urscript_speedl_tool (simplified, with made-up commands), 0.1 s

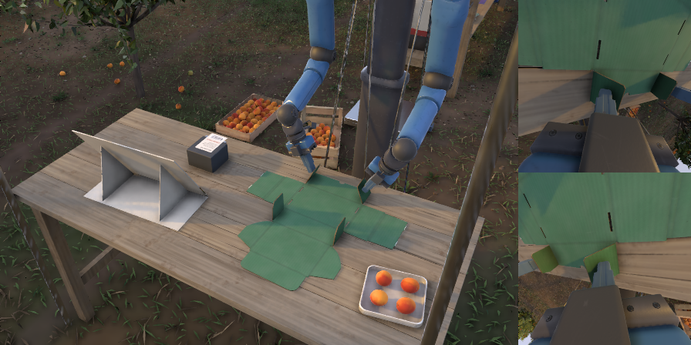R 156 1066 1397, 38 89 -25, -74 46 49, 0. L 339 1066 1278, -38 89 26, -74 -46 49, 0. Base. Camera 1120, -2 61 79, 100 3 0

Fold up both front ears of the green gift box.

right: speedl(in_tool([-0.002, -0.052, 0.115, -0.21, 0.00, 0.00]), a=5)
right: rq_move(254)
left: speedl(in_tool([-0.002, 0.053, 0.108, 0.23, 0.02, -0.04]), a=5)
left: rq_move(255)
set_base([0.000, 0.000, 0.00])
